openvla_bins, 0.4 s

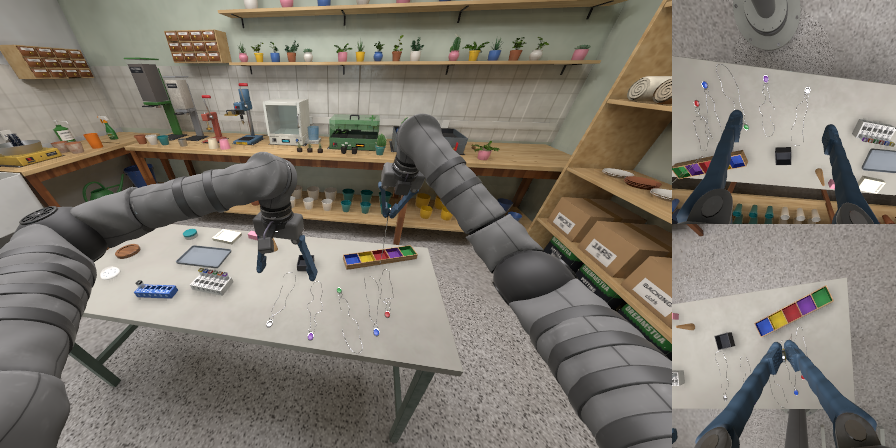R 160 -36 676, -6 61 79, 99 12 -3, 3. L -125 117 569, 0 83 56, -98 -11 16, 124. Camera 625, 0 -83 -56

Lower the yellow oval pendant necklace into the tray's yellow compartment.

109 108 158 140 103 95 1 128 128 128 128 128 128 255
